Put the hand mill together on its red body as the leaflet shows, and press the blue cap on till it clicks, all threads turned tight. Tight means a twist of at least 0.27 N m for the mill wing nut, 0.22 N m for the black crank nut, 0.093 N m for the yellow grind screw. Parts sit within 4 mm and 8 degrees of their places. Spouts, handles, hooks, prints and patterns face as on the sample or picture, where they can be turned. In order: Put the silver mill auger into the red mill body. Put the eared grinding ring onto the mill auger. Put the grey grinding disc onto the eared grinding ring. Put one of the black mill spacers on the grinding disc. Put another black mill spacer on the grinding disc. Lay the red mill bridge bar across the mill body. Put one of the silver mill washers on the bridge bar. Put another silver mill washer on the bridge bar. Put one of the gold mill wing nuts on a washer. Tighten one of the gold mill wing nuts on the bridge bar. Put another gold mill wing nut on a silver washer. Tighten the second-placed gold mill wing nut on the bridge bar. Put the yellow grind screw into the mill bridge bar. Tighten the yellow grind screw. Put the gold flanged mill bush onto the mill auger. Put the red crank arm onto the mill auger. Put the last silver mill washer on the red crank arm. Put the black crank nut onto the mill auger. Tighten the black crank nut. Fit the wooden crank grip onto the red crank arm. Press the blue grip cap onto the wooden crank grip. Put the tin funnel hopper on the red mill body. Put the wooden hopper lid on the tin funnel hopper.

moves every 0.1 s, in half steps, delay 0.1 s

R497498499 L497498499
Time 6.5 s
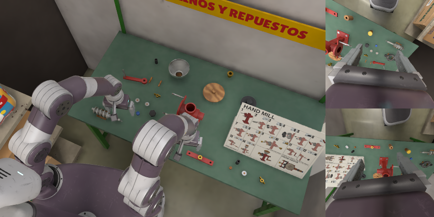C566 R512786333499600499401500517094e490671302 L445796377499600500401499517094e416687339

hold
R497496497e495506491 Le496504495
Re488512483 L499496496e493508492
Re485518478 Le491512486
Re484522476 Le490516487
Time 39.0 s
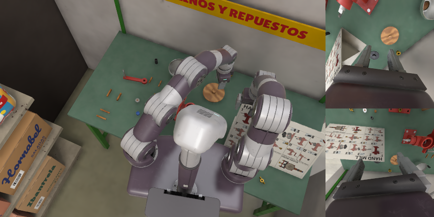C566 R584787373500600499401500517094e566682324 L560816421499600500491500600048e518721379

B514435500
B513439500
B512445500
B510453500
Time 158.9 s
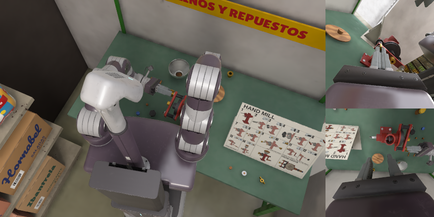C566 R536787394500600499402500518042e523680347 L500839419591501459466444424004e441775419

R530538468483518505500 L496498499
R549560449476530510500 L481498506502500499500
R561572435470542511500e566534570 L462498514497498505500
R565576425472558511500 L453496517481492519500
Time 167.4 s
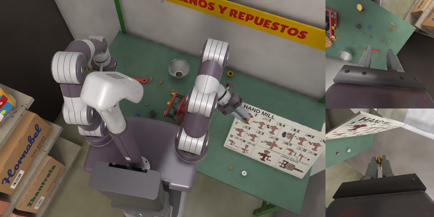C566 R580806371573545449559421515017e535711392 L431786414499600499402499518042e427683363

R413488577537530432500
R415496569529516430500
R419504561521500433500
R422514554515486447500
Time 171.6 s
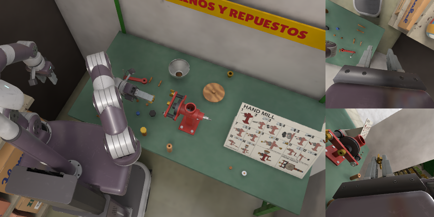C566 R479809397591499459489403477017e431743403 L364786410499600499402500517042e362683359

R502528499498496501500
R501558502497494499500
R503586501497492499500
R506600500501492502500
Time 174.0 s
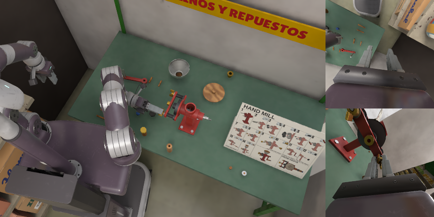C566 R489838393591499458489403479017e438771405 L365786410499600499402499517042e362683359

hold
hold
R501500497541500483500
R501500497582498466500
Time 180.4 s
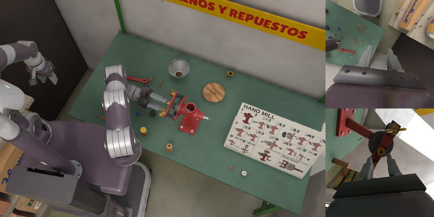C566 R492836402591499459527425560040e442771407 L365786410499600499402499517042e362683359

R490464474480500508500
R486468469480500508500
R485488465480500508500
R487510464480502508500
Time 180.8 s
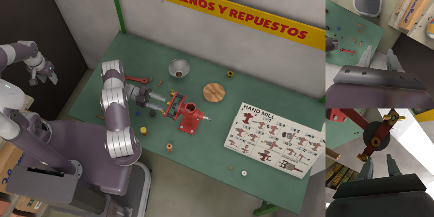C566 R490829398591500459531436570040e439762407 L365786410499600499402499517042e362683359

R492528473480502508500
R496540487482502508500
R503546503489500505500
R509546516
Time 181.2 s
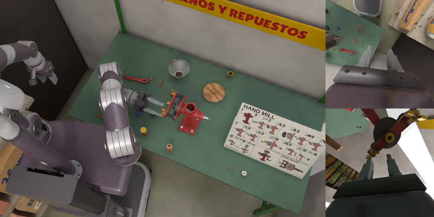C566 R488833394591499459535449578039e437767406 L365786410499600499402499517042e362683359

R515536529
R516522531
R506512506
R493502479
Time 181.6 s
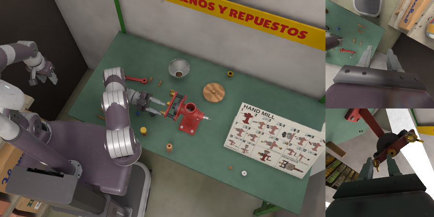C566 R490841399591499459536451579040e440775406 L365786410499600499402499517042e362683359

R485486467
R486474469
R492480482
R498492492
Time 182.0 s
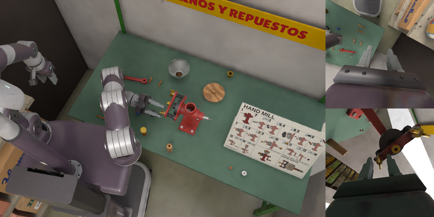C566 R488839394591500459535450579040e437772405 L365786410499600499402499517042e362683359

hold
hold
R501498497500500500460
hold
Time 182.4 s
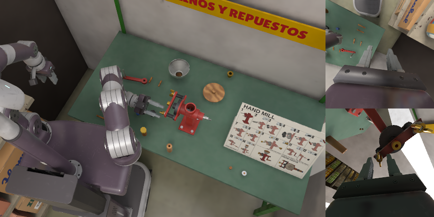C566 R488838393591500459535450579040e437771405 L365786410499600498402499517042e362683359

hold
hold
R502498499506500498500
R502498499541500483500
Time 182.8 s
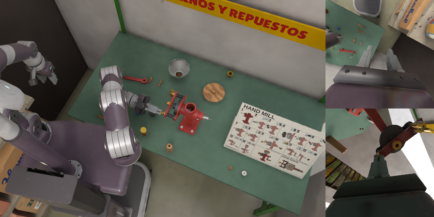C566 R488838393591500459535450579004e437771405 L365786410499600499402499517042e362683359

R502498499579500465500
R502498499598500457500
R502498499598500457500
R502498499577500465500
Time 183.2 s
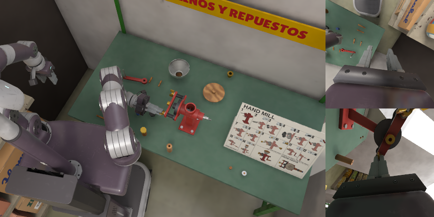C566 R488838393591500459521415548004e437771405 L365786410499600499402499517042e362683359

R502498499554500477500
R502498499541500483500e500500506 Le501500502
R502498499537500484500
R502498499537500484500
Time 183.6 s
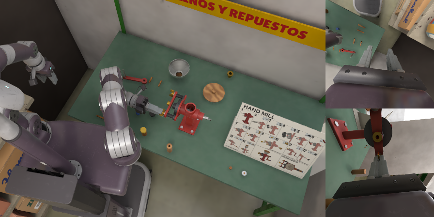C566 R488838393591500459503400507004e437771405 L365786410499600499402499517042e362683359

R502498499535500485500
R502498499527500487500
R502498499520500492500
R502498499517500493500
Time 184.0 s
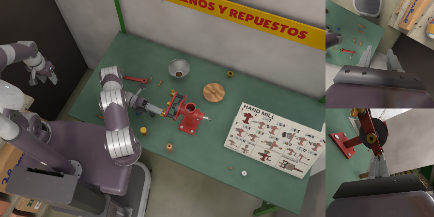C566 R488838393591500459493401486004e437771405 L365786410499600499402499517042e362683359

R500498500515500493500
R500498500515500493500
R502498499515500493500
R502498499515500493500
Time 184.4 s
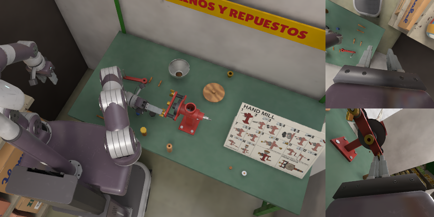C566 R488838393591500459489403477004e437771405 L365786410499600499402499517042e362683359

R502498499515500493500
R502498499515500493500
R500498500515500493500
R500498500517500493500
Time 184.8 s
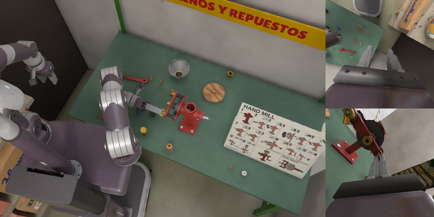C566 R488838393591499459486406469004e437772405 L365786410499600499402499517042e362683359

R501498497496500501500
hold
hold
hold
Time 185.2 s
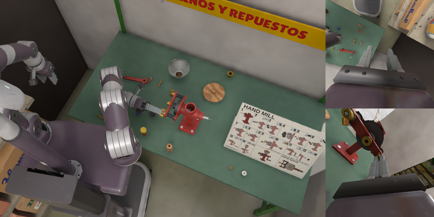C566 R488838393591499459485407468004e437772404 L365786410499600499402499517042e362683359

hold
R501498497504500499500
R501498497510500497500
hold
hold
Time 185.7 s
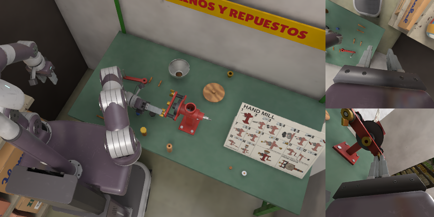C566 R488838393591500459484407466004e437771404 L365786410499600499402499517042e362683359

R501498497504500499538
hold
hold
hold
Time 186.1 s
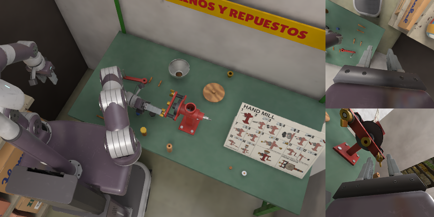C566 R488838393591500459484408464042e437771404 L365786410499600499402499517042e362683359

R496500501500500500504
R480500508
R463498516501498502500
R467498515496494514500
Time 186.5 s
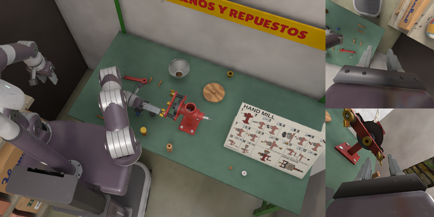C566 R485839394591500459484408464046e436772404 L365786410499600499402499517042e362683359

R483500512489488526500
R493500511478480538500
R495500512469470541500
R495500512461458537500
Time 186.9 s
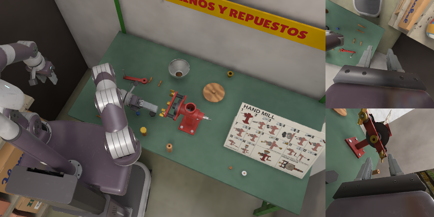C566 R482839397594515469507404474046e431764404 L365786410499600498402499517042e362683359

R497500511458450532500
R497500511456448526500
R497502509455446523500
R497502509456446520500
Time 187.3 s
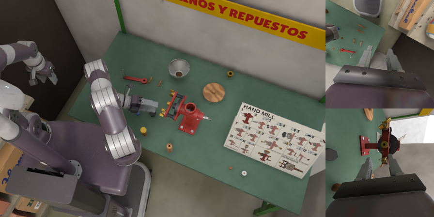C566 R481839400595531495532406512046e427753401 L365786410499600498402499517042e362683359

R494502508456446520500
R494504506455446523500
R493506504456448526500
R494508502461452529500
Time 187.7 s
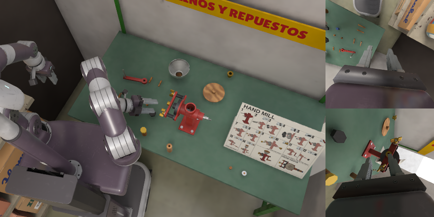C566 R480840402585549518532423555046e426745398 L365786410499600498402499517042e362683359

R494508500464454532500
R491510497468458537500
R487510493473462540500
R487512492478468543500
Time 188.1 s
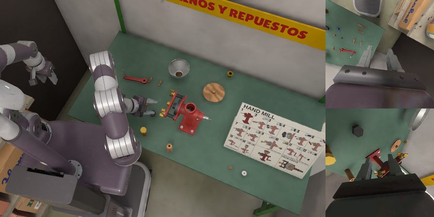C566 R477843402562574527527448581046e437733397 L365786410499600498402500517042e362683359

R486512490481470546500
R486514488484474549500
R484514484484476549500
R485514478482478543500e589482485
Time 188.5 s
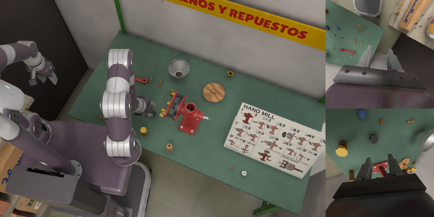C566 R474846399528593525523468592046e455724394 L365786410499600499402500517042e362683359

R483514474480480536500e568494491
R484516467481484525500e541504498
R481520460481488512500e516514505
R471524442479490507500e495524512
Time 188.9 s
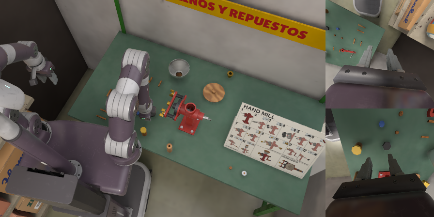C566 R470849393504599514515486598046e469722391 L365786410499600498402499517042e362682360

R463526428479490507500e484530516
R465522434483488505500e481530514
R472516450486490502500
R485508473
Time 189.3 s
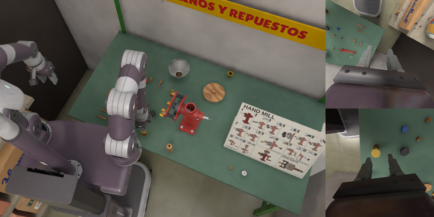C566 R463854380500600500507500600046e467728394 L365786410499600499402499517042e362682360

R495502491
hold
hold
R500518500500498500500
R500536500
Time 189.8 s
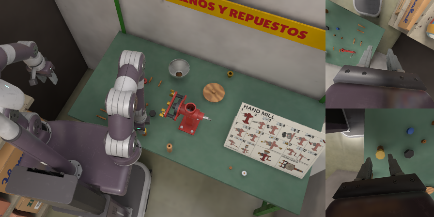C566 R462855378500600498506502600046e465730395 L365786410499600499402499517042e362682360

R500540500503498501500
R500532500503498501500
R500526500
R500522500
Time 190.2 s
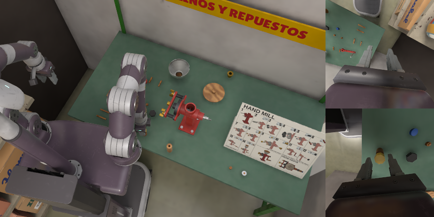C566 R462862378499600499504501600046e466738397 L365786410499600499402499517042e362682360

R499514498
R499504498
hold
R499498498500500500460
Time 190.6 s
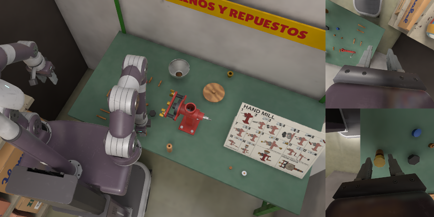C566 R462866379499600499504501600046e466741398 L365786410499600499402499517042e362682360

R499498498500500500460
R499498498500500500469
hold
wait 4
R499468498
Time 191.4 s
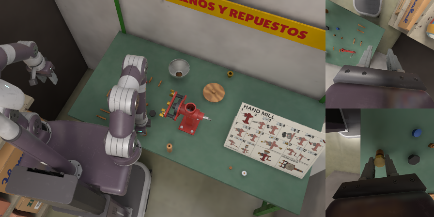C566 R462866379499600499504501600031e466741398 L365786410499600499402499517042e362682360

R501438497
R502432499
R504446499
R516470510502504499500
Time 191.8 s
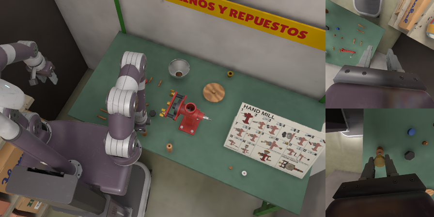C566 R462856378499600499504501600031e466731395 L365786410499600499402499517042e362682360

R529492518505504496500
R532502530511484488500
R530504537516460478500
R525502538513440469500
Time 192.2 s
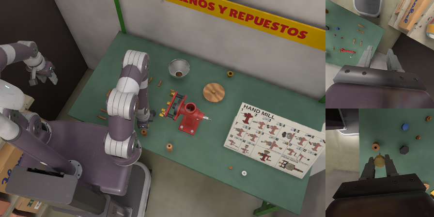C566 R467853382502600503501497600031e469727393 L365786410499600499402499517042e362682360

R521500535508430460500
R520498536500426454500
R517496534495428449500
R517496534490430449500
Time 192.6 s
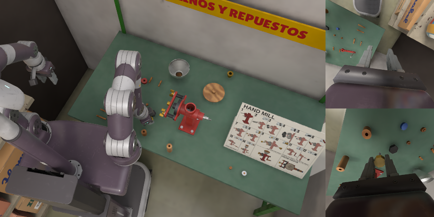C566 R472854390523596515454497589031e460731397 L365786410499600499402499517042e362682360

R515494535485432446500
R513492536483438445500
R513490536480442441500
R513488534475446439500
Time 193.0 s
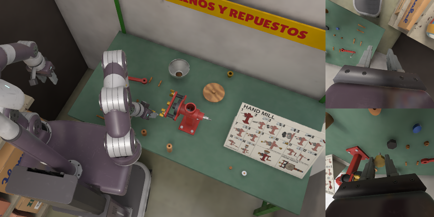C566 R476853398548585523423529557031e446737401 L365786410499600499402499517042e362682360

R511488534470454438500
R511486534466462437500
R511484534464472438500
R508482533461484441500
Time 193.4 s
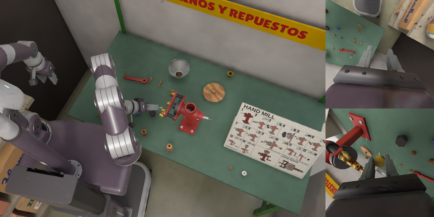C566 R479851406572564527431570519031e433746403 L365786410499600499402499517042e362682360

R508480531457496444500
R506480525455510451500
R504480520456524459500
R502482512455534470500
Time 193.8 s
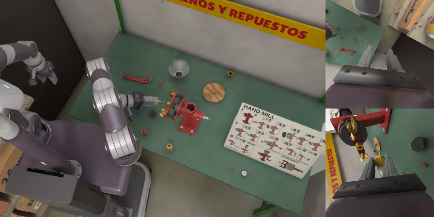C566 R481847413591538514463592491031e427756404 L365786410499600499402499517042e362682360

R502482506454538479500
R501480497453540483500
R502478493453538483500
R503478489453530483500
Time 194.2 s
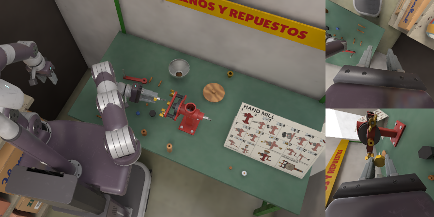C566 R481843415595521478473591468031e431766406 L365786410499600499402499517042e362682359

R504480486457520484500
R506484486469510487500
R510488484481504491500
R507492489
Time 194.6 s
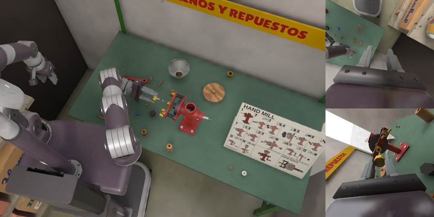C566 R481840413591501459475581447031e435778406 L365786410499600499402499517042e362682359

hold
R501498497500500500500
hold
hold
R505500494
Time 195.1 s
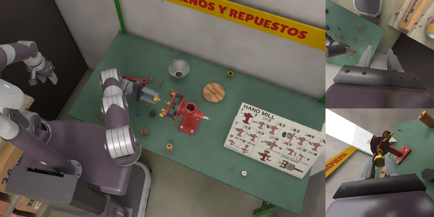C566 R482839412591498459476579444031e436779406 L365786410499600499402499517042e362682359

R508498493501500502500
R510498493
R509498495
R509498495
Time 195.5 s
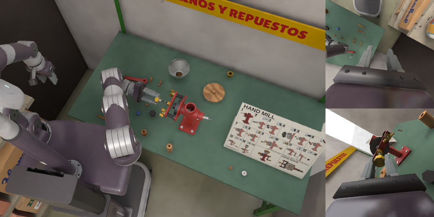C566 R483839411591499459475579444031e436777406 L365786410499600499402499517042e362682359

R511498495
R512498492
R510498493
R511498495
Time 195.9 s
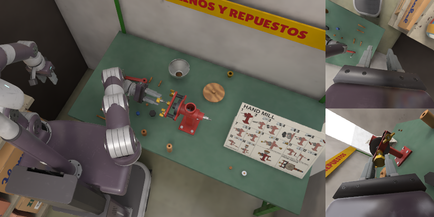C566 R486839410591499459475579444031e438777407 L365786410499600499402499517042e362682359

R511498495
R510498493
R510498493
R511498495
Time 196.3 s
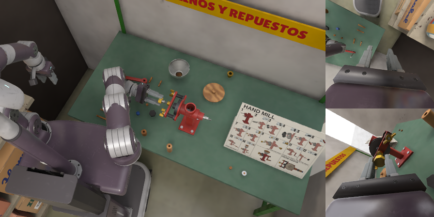C566 R488839409591499459475579444031e439776407 L365786410499600499402499517042e362682359

R511498495
R510498493
R510498493
R509498495
